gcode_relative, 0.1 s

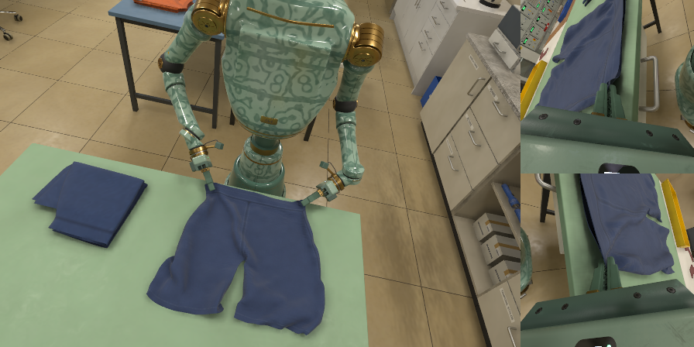R 296 -156 826, 61 53 -58, 68 2 73, 3. L 280 192 833, 51 -72 -47, -67 1 -74, 3. Base. Camera 1031 9 1756, -68 0 -74, -15 98 14

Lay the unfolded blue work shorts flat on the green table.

T1 G91 G1 X-0.3 Y0.1 Z-0.2 A0.0 B0.0 C0.0 S22.2
T2 G91 G1 X0.0 Y0.0 Z0.0 A0.0 B0.0 C0.0 S22.5
